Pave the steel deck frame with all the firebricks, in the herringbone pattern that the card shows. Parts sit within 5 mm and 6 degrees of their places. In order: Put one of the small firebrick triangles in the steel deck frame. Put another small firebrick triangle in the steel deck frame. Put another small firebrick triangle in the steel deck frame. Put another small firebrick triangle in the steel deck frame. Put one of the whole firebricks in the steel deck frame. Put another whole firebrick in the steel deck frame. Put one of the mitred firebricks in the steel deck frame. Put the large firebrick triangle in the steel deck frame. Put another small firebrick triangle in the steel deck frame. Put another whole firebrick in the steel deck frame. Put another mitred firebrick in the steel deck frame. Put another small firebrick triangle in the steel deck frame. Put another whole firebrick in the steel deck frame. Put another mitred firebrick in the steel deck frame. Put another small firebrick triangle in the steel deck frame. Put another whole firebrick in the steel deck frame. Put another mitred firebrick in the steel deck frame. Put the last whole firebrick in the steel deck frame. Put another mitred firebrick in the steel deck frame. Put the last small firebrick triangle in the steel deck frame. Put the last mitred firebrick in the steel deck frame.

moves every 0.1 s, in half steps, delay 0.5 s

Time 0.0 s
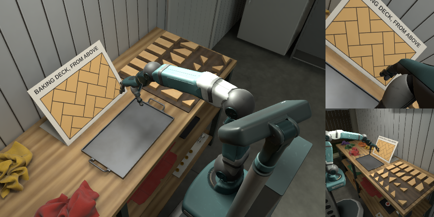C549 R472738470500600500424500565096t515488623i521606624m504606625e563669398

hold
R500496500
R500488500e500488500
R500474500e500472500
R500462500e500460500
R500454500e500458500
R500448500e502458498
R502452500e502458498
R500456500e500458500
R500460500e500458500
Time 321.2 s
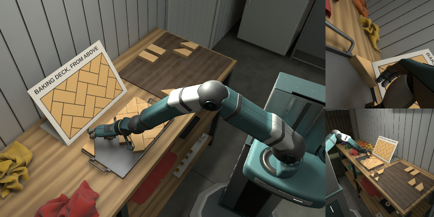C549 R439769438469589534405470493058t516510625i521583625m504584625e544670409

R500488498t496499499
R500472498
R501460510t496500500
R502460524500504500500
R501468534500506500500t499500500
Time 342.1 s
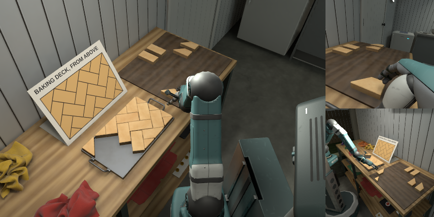C549 R524759492455580539557493582079t515500625i522593626m504594626e535649396

R504500500
hold
hold
hold
B500500502
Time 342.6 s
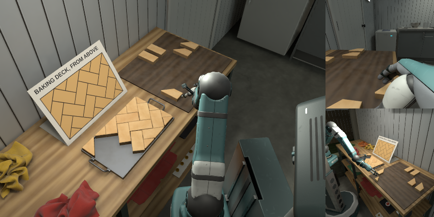C549 R542759500455573551572495569079t515500625i522593626m504594626e542653399

B500500510
B500500521
B500500532
R498500500 B500500542
B500500552
B500500560
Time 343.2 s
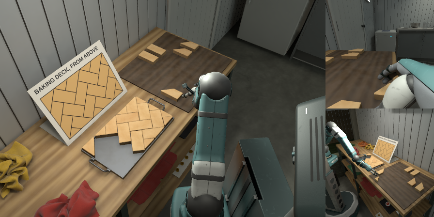C549 R542759500455573551572495569079t515500625i522593626m504594626e542653400

B500500567
R498500498 B500500572
B500500576
B500500579
B500500580
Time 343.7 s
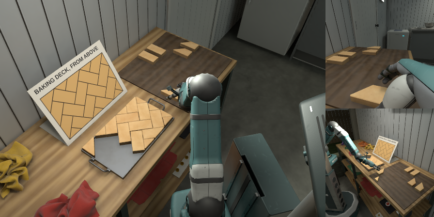C549 R518759497448573544561495579079t515500625i522593626m504594626e534653398

B500500579
B500500577
B500500574
B500500569
B500500562
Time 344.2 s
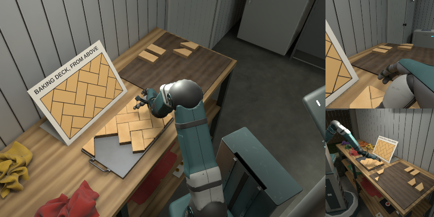C549 R476759481438573528536495593079t515500625i522593626m504594626e519653391

B500500554
R500498500 B500500545
B500500535
R500500502 B500500525
B500500514
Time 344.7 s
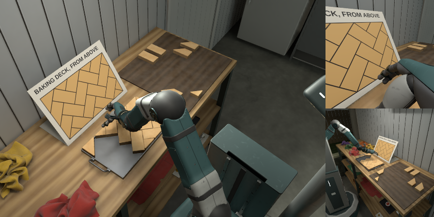C549 R441759456433573510509495599079t515500625i522593626m504594626e507653380

R502500502 B499500504
B495500499
B488500498
B480500499
B473500498
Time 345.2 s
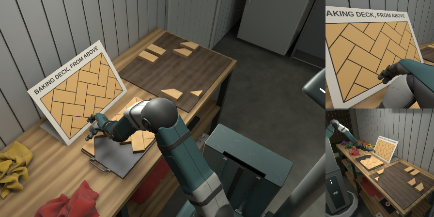C549 R426759440432573501496495600079t515500625i522593626m504594626e501653373

B466500498
B460500497
B454500497
B449500497
B444500497
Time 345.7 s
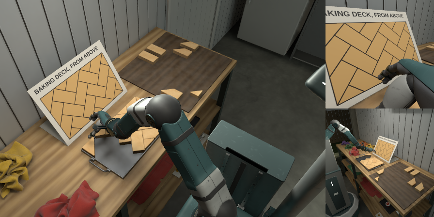C549 R430759445432573501496495600079t515500625i522593626m504594626e504653377

B440500496
B435500496
B432500496
B430500496
B429500495
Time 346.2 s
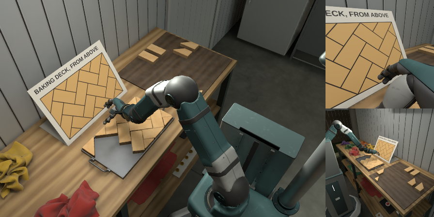C549 R445759465432573502497495600079t515500625i522593626m504594626e517653395

B427501495
B426501496
B426500498
B428500498
B430500496
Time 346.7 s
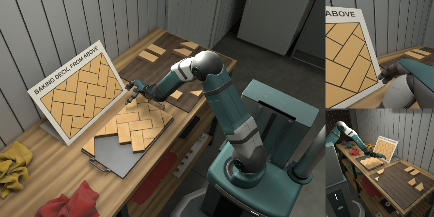C549 R467759496432573502498495600079t515500625i522593626m504594626e539653424

B432500496
B434500496
B438500496
B443500496
B448500497
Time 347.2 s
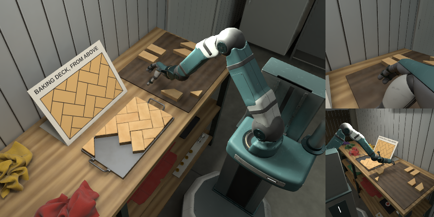C549 R493759529432573503499495600079t515500625i522593626m504594626e563653456

B453500497
B459500497
B465500498
B472500499
B478500499
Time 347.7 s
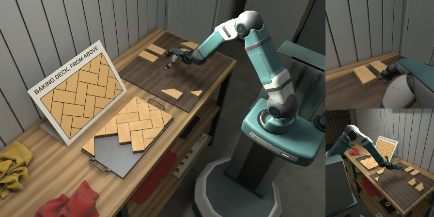C549 R515759556432573504501495600079t515500625i522593626m504594626e585653483

B485500499
B493500500
hold
hold
hold
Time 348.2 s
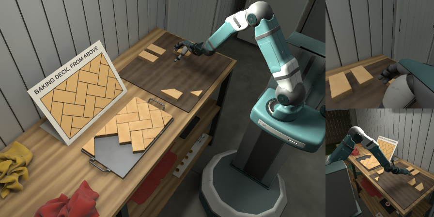C549 R528759572432573505501495600079t515500625i522593626m504594626e598653500

hold
R489500509
R476500518
R461500533
R450498544500498500500
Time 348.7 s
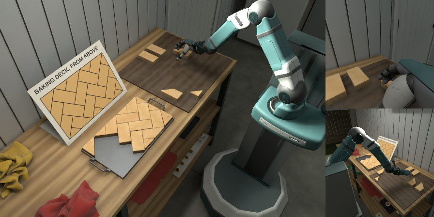C549 R530759575432573505502495600079t515500625i522593626m504594626e601653503

R437500555
R429500562500498500500
R435500563
R445498554
R461498539502500502500
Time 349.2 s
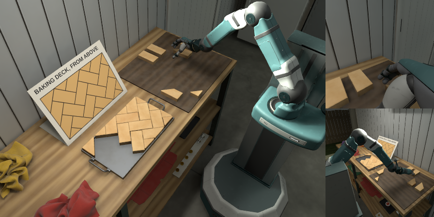C549 R523759580432573504501495600079t515500625i522593626m504594626e599655505

R474498528
R487500515
hold
hold
hold
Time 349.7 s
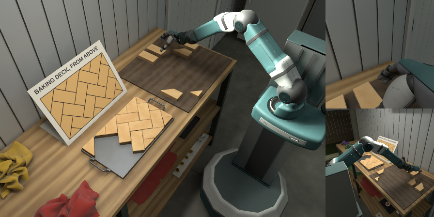C549 R507759594432573503499496600079t515500625i522593626m504594626e591668512

hold
R492516501500500500500
R484532501500498500500
R484542501
R492542499
R498538500500500498500
